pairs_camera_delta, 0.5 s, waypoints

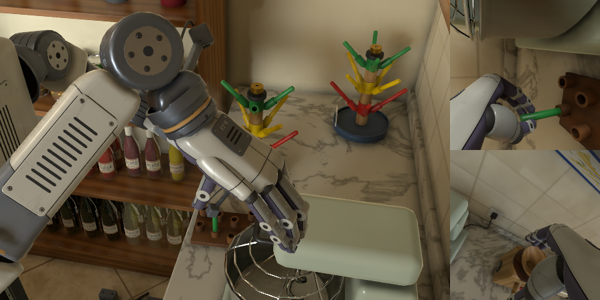R 25 73 566, 1 78 63, 93 22 -28, 96, tips 15 -12 123, 21 106 124, 4 106 125, -13 107 122, -28 104 102. L 149 141 1205, 41 27 87, -78 -39 49, 7, tips 16 -35 124, 24 -57 126, 6 -57 126, -10 -40 63, -21 -39 57. Base. Camera 969, -1 -78 -63

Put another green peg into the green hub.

L: position x=-5 y=-94 z=-25 rotation rx=-4.3 ry=-8.8 rz=-1.7 grip=-7 thumb thumb_x=+0 thumb_y=-10 thumb_z=-3 index index_x=-1 index_y=+5 index_z=-2 middle middle_x=+0 middle_y=+6 middle_z=-3 ring ring_x=+0 ring_y=+0 ring_z=-4 little little_x=+0 little_y=+0 little_z=-4 | base forward=+0 left=+0 turn_left=+0.0
